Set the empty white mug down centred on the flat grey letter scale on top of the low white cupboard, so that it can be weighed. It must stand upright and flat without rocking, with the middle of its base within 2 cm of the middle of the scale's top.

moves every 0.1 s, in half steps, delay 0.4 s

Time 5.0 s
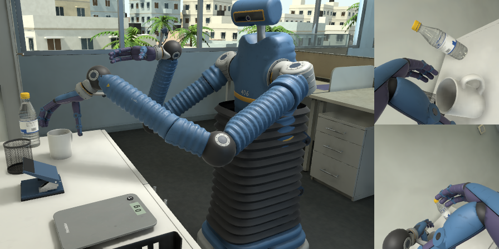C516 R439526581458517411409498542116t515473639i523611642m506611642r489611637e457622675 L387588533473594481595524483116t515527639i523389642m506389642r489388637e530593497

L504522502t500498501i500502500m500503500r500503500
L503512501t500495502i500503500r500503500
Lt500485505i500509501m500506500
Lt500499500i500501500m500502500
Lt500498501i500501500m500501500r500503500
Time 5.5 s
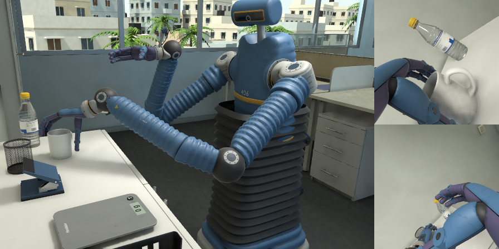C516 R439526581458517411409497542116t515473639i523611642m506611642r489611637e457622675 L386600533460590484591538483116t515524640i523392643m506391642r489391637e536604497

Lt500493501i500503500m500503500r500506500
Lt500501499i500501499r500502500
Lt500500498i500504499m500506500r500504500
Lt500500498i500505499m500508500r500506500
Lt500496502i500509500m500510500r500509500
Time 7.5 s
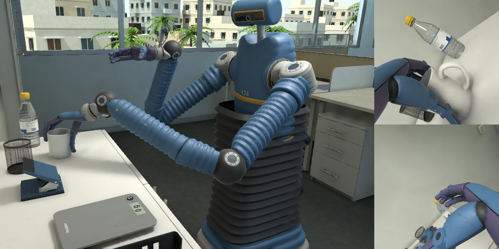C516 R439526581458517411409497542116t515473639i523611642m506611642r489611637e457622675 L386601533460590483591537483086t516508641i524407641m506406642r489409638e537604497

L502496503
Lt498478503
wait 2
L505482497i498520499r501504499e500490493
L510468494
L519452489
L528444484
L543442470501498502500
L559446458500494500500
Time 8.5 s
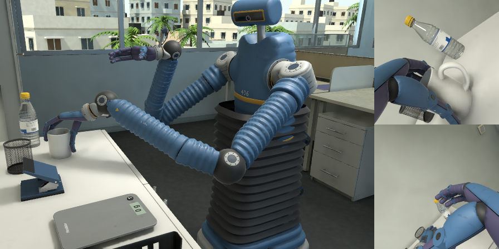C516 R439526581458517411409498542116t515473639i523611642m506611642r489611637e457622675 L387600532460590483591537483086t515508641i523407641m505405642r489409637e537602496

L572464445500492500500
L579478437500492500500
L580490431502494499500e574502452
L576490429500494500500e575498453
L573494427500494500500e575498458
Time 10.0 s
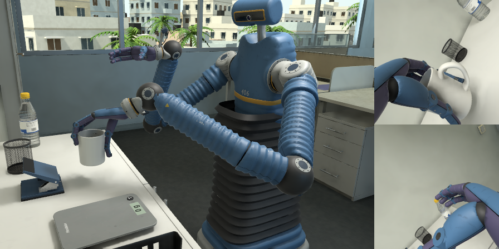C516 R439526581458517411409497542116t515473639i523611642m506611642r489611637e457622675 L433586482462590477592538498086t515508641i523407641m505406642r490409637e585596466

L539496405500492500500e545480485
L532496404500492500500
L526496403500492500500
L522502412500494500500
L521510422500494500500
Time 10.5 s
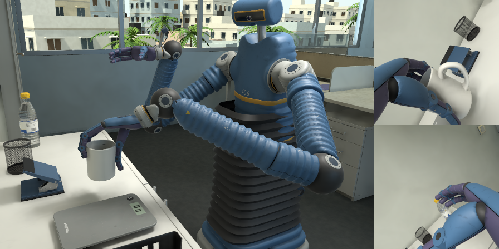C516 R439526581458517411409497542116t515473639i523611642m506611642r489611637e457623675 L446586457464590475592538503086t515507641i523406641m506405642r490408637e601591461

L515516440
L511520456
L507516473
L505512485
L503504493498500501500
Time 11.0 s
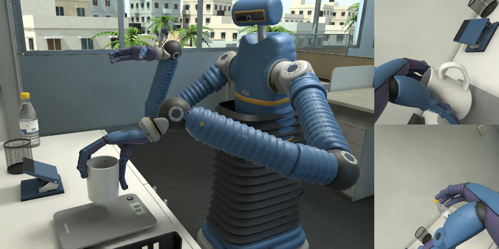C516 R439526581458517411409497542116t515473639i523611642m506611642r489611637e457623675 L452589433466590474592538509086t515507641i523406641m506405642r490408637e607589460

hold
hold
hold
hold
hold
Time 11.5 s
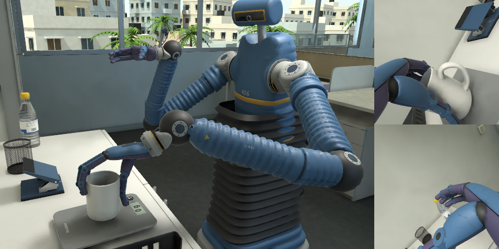C516 R439526581458517411409497542116t515473639i523611642m506611642r489611637e457623675 L453593426465590473592538509086t515507641i523406641m506405642r490408637e609589460

L500492504
L500492507
hold
Lt499476502i498520499
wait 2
L501496502
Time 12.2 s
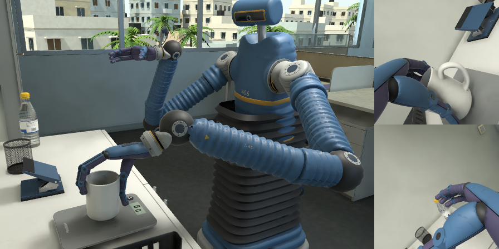C516 R439526581458517411409497542116t515473639i523611642m506611642r489611637e457623675 L453593427465590473592538509086t515507641i523406641m506405642r490408637e608589460

L501498502
L502502503
L502502503
L501504502
L501504502
L502506503
L502506503
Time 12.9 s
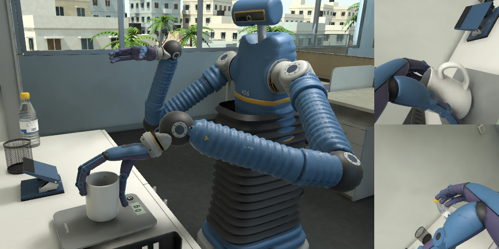C516 R439526581458517411409497542116t515473639i523611642m506611642r489611637e457623675 L453594427465590473592538509086t516506641i523406641m506405642r490408637e609590460

L502506503
L501494502
hold
hold
hold
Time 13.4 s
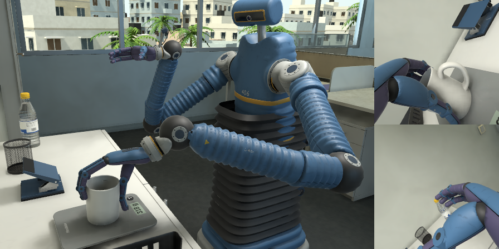C516 R440526581458517411409497542116t515473639i523611642m506611642r489611637e457623675 L453597427465590473592538509086t515506641i523405641m506404642r490408637e609591460

L502494503
hold
Lt501480503i498520500
L501496502t500489506i499509501m500507500r500502500
Lt499500500i500500501m500500501r500499500
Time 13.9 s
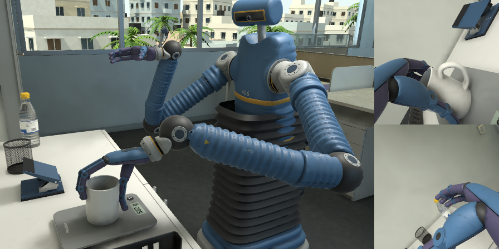C516 R439526581458517411409497542116t515473639i523611642m506611642r489611637e457623675 L453596427465590473592538509086t515506641i523405641m506404642r490408637e609591460

Lt499501499i500499500m500499500
Li500497500m500497500
Lt500499499i500499499m500498499r500498500
Lt501500500i500499500m500498500r500498500
Lt500503503i499496500m500495500r500494500
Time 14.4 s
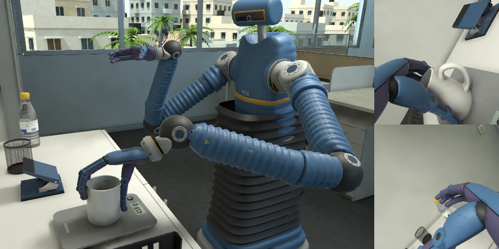C516 R439526581458517411409497542116t515473639i523611642m506611642r489611637e457623675 L453596427465590473592538509086t515507643i523406642m506405642r490408637e609591460

Lt500509496r500496500
Lt500507496i499497501m500498500
Li500500501m500501500
L500486504t500504500i500498501m500498500r500497500
L503472505t500507500i500495500m500494500r500493500
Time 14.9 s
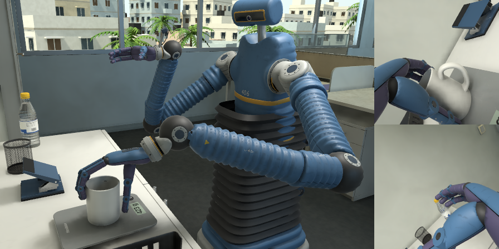C516 R439526581458517411409497542116t515473639i523611642m506611642r489611637e457623675 L453597427465590473592538509095t515510644i523400641m506399642r489402637e609591460

L503454505t501508500i500491500m500491500r500490500
L506436506t501509498i500492500m500493500r500490500
L509416511
L517400518497500502500i500499500
L532400534496500505500
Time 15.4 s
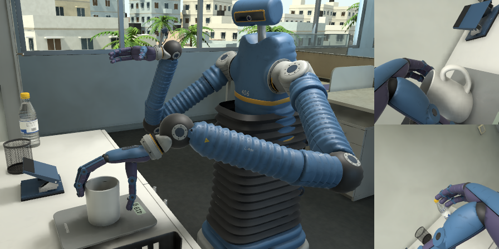C516 R439526581458517411409497542116t515473639i523611642m506611642r489611637e457623675 L453593427465590473592538509110t514520641i523395642m506395642r489397637e609589460

L552418553494500506500
L561436559492500507500
L559452556494500506500
L546466547496500505500
L535474535e536484497
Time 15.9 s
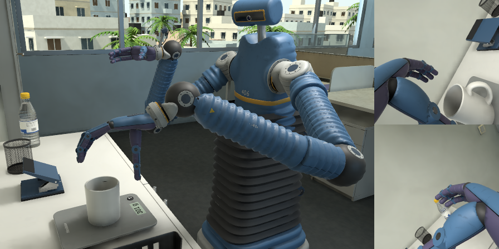C516 R439526581458517411409497542116t515473639i523611642m506611642r489611637e457623675 L458572432463589471591540508116t515527639i523389642m506389642r489389637e612582457

L520484523498502501500
L509490511
hold
hold
hold
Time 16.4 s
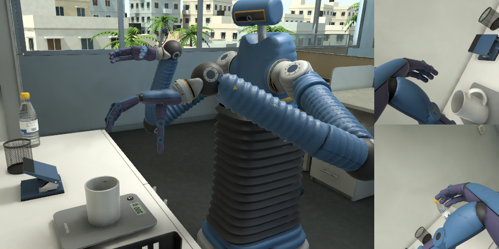C516 R439526581458517411409497542116t515473639i523611642m506611642r489611637e457623676 L470562444459585467589545506116t515527639i523389642m506389642r489389637e624577456

hold
hold
hold
hold
hold
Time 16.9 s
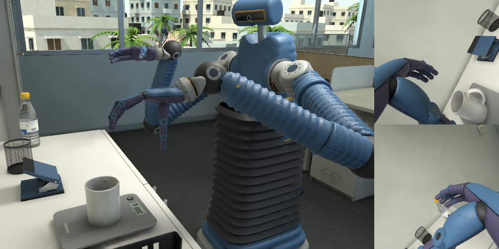C516 R439526581458517411409497542116t515473639i523611642m506611642r489611637e457623675 L471562444459585467589545506116t515527639i523389642m506389642r489389637e624577456

hold
hold
hold
hold
hold
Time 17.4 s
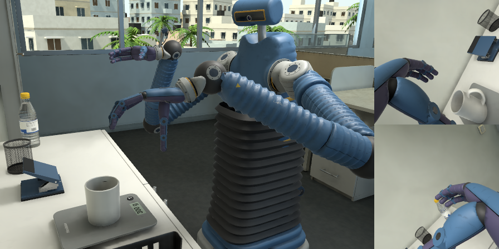C516 R439526581458517411409497542116t515473639i523611642m506611642r489611637e457623676 L471562444459585467589545506116t515527639i523389642m506389642r489389637e624577456

done
